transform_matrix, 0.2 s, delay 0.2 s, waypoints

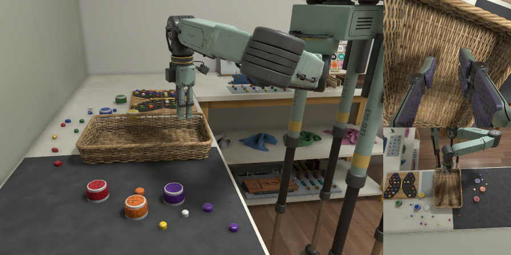R 547 -165 115, 0 0 -100, 0 100 0, 33. Base. Camera 868 635 437, -37 -84 -40, -92 40 0
matrix: -1.000 -0.004 0.001 0.547 -0.004 1.000 -0.004 -0.165 -0.001 -0.004 -1.000 0.115; gripper: 0.033
base: 0.000 0.000 0.000

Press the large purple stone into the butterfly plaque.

matrix: -1.000 -0.010 -0.001 0.571 -0.010 1.000 0.001 -0.058 0.001 0.001 -1.000 0.115
